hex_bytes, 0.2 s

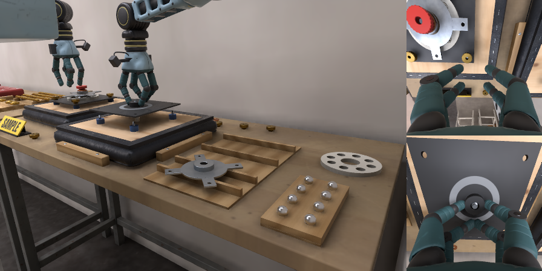R -185 145 829, -2 100 2, -85 -3 53, 29, tips 18 -22 130, 19 23 131, -19 5 126, -19 -5 126. L -455 106 1000, -1 100 0, 80 0 -60, 36, tips 18 26 131, 19 -26 131, -19 -26 131, -19 26 131. Base. Camera 255, -1 30 95, 100 3 0

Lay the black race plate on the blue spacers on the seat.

8027FF842800800800DF9800800800800800800800800800800800800800800800800800800AE6800800800800800800800800800800800800800800800
